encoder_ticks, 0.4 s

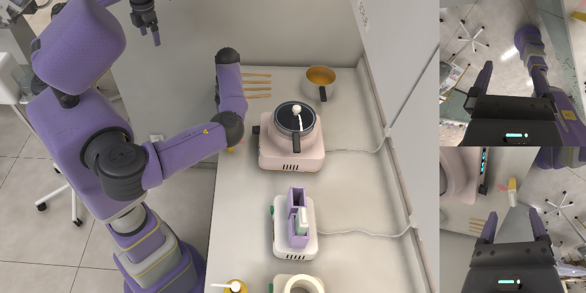R joints 81 13 -76 70 75 -99 -22, 416 -28 230, -1 -3 -100, -97 23 0, 56. L joints 108 62 -87 89 98 -107 29, 360 284 353, 0 0 -100, 0 -100 0, 68. Torso joints 521. Camera -29 -554 946, 37 48 -80, 76 -64 -4
2974,2192,1186,2841,2907,921,1800,56,3281,2749,1056,3062,3160,825,2377,68,521

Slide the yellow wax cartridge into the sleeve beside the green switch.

2950,2132,1177,2745,2885,980,1785,56,3282,2747,1056,3063,3161,824,2379,68,521
